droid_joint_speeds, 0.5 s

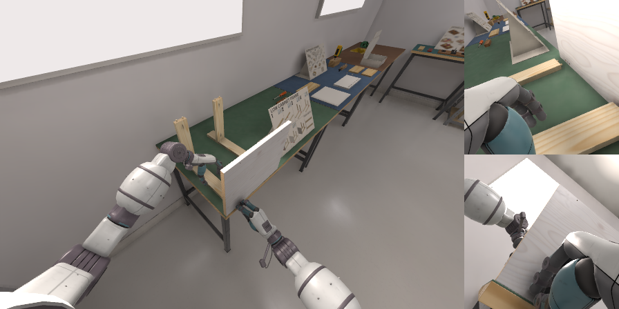R joints -1 29 -32 99 4 34 15, 484 -27 817, 70 63 -35, 26 23 94, 0, tips 20 49 151, 34 63 154, 8 64 154. L joints 30 29 -25 98 59 -72 -13, 624 121 852, -18 -19 -97, -73 69 0, 69, tips 21 -13 153, 33 -102 155, 9 -102 154. Torso joints 556. Base. Head 2 46. Camera 125 3 1537, 70 3 -72, 4 -100 0

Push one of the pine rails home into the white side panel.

[0.00, 0.00, 0.00, 0.00, 0.00, 0.00, 0.00, 1.00, 0.006, 0.042, -0.014, -0.005, -0.018, -0.008, -0.003, -0.021, -0.010, 0.00, 0.00, 0.00, 0.00, 0.00, 0.01, 0.00, 0.42, 0.000, 0.000, 0.000, 0.000, 0.000, 0.000, 0.000, 0.000, 0.000, 0.000, 0.000, 0.000, 0.000, 0.00, 0.00]
